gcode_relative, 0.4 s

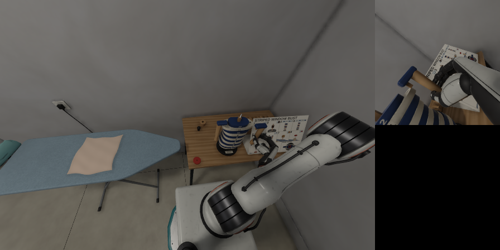R 428 -376 237, 99 12 -9, 12 -99 0, 19, tips 21 46 176, 33 87 177, 9 87 177, -15 61 80, -30 57 74. Base. Camera 17 144 921, 64 -8 -76, -13 -99 0

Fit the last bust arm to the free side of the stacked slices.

G91 G1 X5.8 Y0.9 Z0.2 A0.0 B0.0 C0.0 S4.8
M100 (little) 1.1 -2.4 1.4
